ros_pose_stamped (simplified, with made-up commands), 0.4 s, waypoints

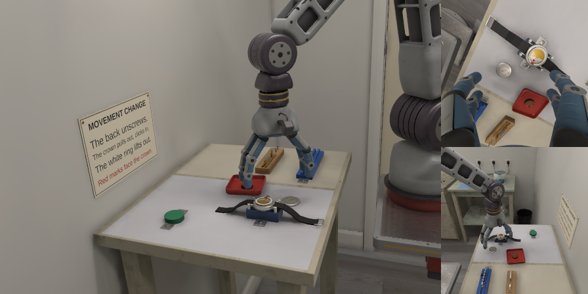R 610 250 71, 0 0 -100, 81 58 0, 117, tips 19 -64 147, 18 69 147, -18 68 147, -18 -69 147. Camera 388 1004 417, 39 -86 -33, -92 -39 -9
pose: {position: {x: 0.6098, y: 0.2500, z: 0.0710}, orientation: {x: -0.458, y: -0.889, z: -0.001, w: 0.001}}
gripper: {position: 0.1166}
thumb: {thumb_x: 0.0186, thumb_y: -0.0640, thumb_z: 0.1470}
index: {index_x: 0.0184, index_y: 0.0686, index_z: 0.1474}
middle: {middle_x: -0.0184, middle_y: 0.0682, middle_z: 0.1472}
ring: {ring_x: -0.0184, ring_y: -0.0687, ring_z: 0.1470}

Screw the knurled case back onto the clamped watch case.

pose: {position: {x: 0.6039, y: 0.2484, z: 0.0702}, orientation: {x: -0.198, y: -0.980, z: -0.001, w: 0.001}}
gripper: {position: 0.0925}
thumb: {thumb_x: 0.0186, thumb_y: -0.0547, thumb_z: 0.1463}
index: {index_x: 0.0184, index_y: 0.0518, index_z: 0.1468}
middle: {middle_x: -0.0184, middle_y: 0.0517, middle_z: 0.1466}
ring: {ring_x: -0.0184, ring_y: -0.0510, ring_z: 0.1464}
